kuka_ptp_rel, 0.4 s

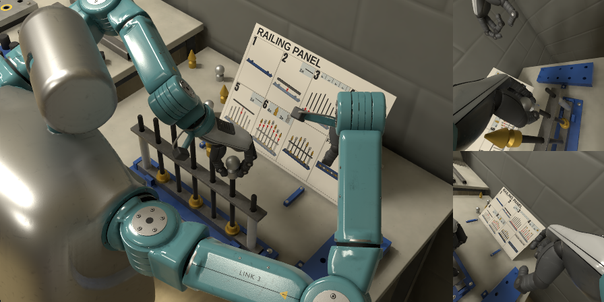R joints 105 78 -55 112 102 -88 24, 453 -333 351, -6 16 -98, 96 30 -1, 27, tips 16 18 106, 16 76 108, 6 44 74. L joints 127 -8 -91 106 75 -74 85, 360 -168 243, 2 1 -100, -80 59 -1, 16, tips 16 -31 124, 24 -61 125, 7 -62 125. Torso joints 217. Base. Camera -215 -690 1117, 50 47 -73, 68 -73 0

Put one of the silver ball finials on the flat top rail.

R: GRIP(27.4)
L: PTP_REL {A1 -0.70, A2 -0.17, A3 -0.96, A4 0.76, A5 -1.67, A6 0.43, A7 1.36}
L: GRIP(0.8)
